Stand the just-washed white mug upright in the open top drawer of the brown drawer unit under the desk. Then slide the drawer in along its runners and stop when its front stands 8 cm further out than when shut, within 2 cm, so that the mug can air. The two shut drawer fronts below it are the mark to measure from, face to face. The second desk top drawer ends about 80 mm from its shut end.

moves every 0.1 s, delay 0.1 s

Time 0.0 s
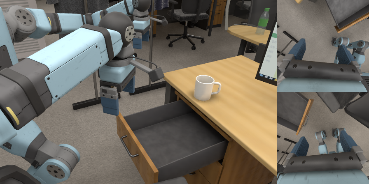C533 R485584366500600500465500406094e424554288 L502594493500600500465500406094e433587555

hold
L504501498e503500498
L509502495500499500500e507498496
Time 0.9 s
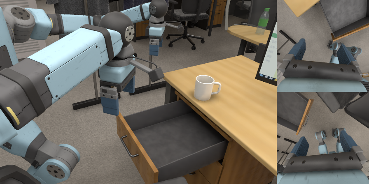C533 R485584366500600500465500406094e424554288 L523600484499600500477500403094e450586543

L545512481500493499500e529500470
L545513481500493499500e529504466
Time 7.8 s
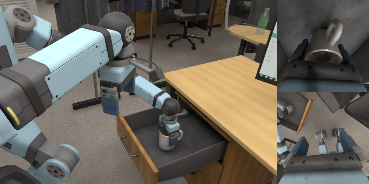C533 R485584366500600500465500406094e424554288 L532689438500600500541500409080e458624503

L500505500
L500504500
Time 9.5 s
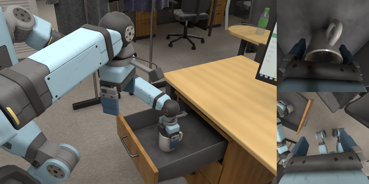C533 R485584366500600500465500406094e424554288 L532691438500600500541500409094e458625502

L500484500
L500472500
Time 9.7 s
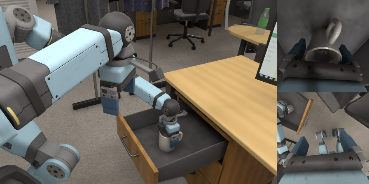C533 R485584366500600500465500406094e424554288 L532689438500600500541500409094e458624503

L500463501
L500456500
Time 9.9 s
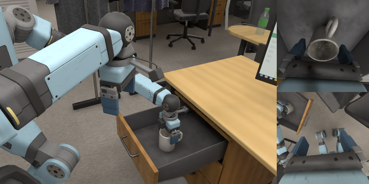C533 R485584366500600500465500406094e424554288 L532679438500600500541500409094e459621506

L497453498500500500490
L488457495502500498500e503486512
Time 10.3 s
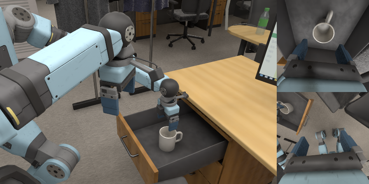C533 R485584366500600500465500406094e424554288 L527660436504600502541500409066e460616511

L459486481504500492483
L454494479504500491500
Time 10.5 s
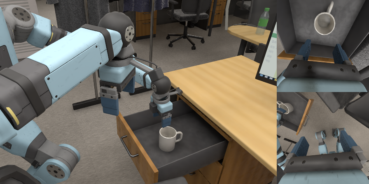C533 R485584366500600500465500406094e424554288 L520657433509600504541500409057e459616512

L454498478504500491482
L454500479504500491500
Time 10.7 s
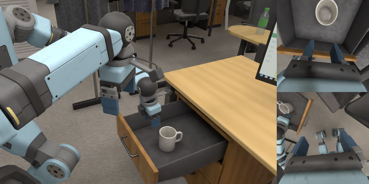C533 R485584366500600500465500406094e424554288 L507656427518598508541500409031e457618514

L453501480505500491483
L453503480505500491500e498511491
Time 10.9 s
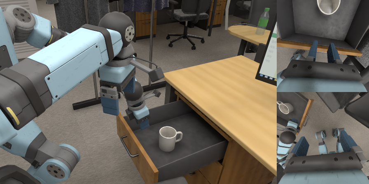C533 R485584366500600500465500406094e424554288 L497656423525596512541500409014e455621512

L454506480504500491492e498512487
L460516481503500493500
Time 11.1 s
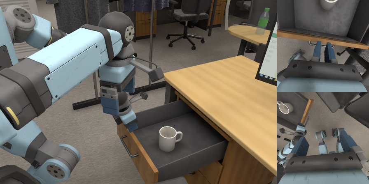C533 R485584366500600500465500406094e424554288 L489656420531594514541500409005e455622511

L468526483503500494495
L480535489502500496500
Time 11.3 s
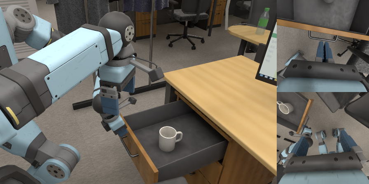C533 R485584366500600500465500406094e424554288 L479662415537591517542500409000e453628506

L489541494501500498500
L495542497e491511496
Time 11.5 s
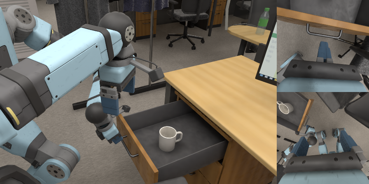C533 R485584366500600500465500406094e424554288 L477672413538591518542500409000e450632505

L498540498e493508497
L500530499
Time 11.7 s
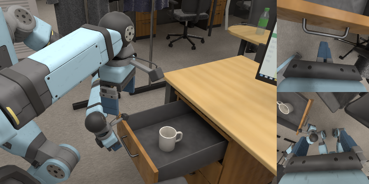C533 R485584366500600500465500406094e424554288 L476678413539590518542500409000e450633504

L500519500
L500509500
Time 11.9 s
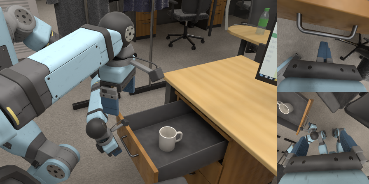C533 R485584366500600500465500406094e424554288 L476685413539591518542500409000e448635504

hold
hold
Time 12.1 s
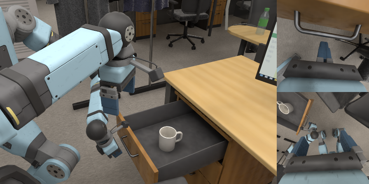C533 R485584366500600500465500406094e424554288 L476686413539591518542500409000e447635504

hold
L505500502
L509500504
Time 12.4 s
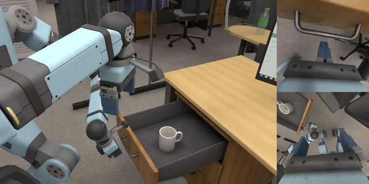C533 R485584366500600500465500406094e424554288 L476686413539591518542500409000e448635504

L513500506
L516499507
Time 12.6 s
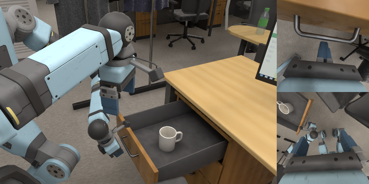C533 R485584366500600500465500406094e424554288 L479686414538591518542500409000e448634505

L520499509
L524499511
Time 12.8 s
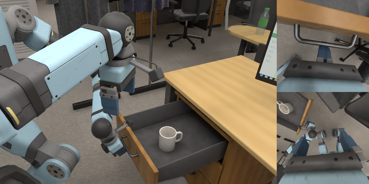C533 R485584366500600500465500406094e424554288 L482686415538591518542500409000e448633506

L531498515e508488508
L538498517
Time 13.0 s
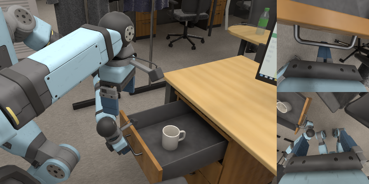C533 R485584366500600500465500406094e424554288 L488686418538591517542500409000e450631508

L542498519
L543498520
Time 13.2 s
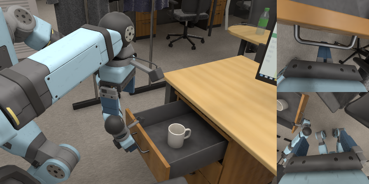C533 R485584366500600500465500406094e424554288 L497686422538591518542500409000e451628509

L543498521
L543499521
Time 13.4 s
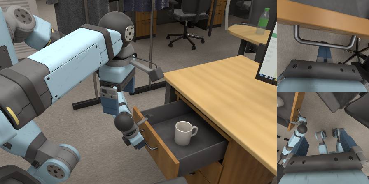C533 R485584366500600500465500406094e424554288 L506686426538591518542500409000e453626510

L543500521e509488501
L542500520
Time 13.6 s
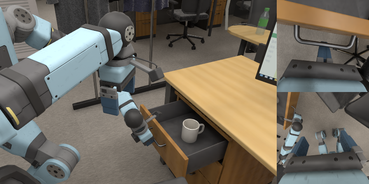C533 R485584366500600500465500406094e424554288 L513685429538591518542500409000e453625510

L541501519
L538501517
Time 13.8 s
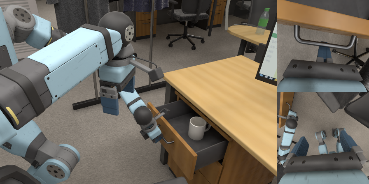C533 R485584366500600500465500406094e424554288 L525685435538591518542500409000e456622510

L532501515
L525500512
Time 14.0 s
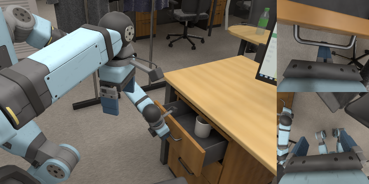C533 R485584366500600500465500406094e424554288 L533686438538591518542500409000e457621508

L518500509
L512499506
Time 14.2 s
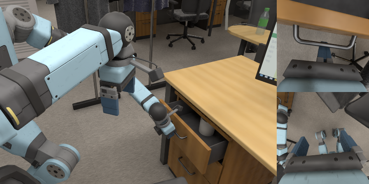C533 R485584366500600500465500406094e424554288 L537686440538591518542500409000e458621508

L506499503
hold
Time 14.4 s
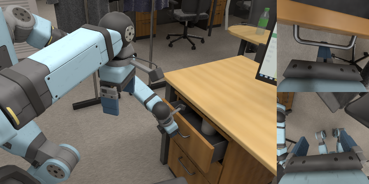C533 R485584366500600500465500406094e424554288 L540686442538591518542500409000e459620507

L500500500
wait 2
L495499498
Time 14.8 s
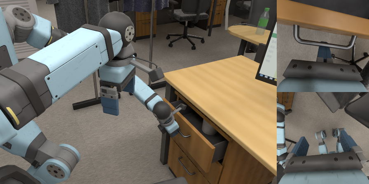C533 R485584366500600500465500406094e424554288 L540686442539591518542500409000e459620507

L488497495500500500514
L480494490500500500509e498498506
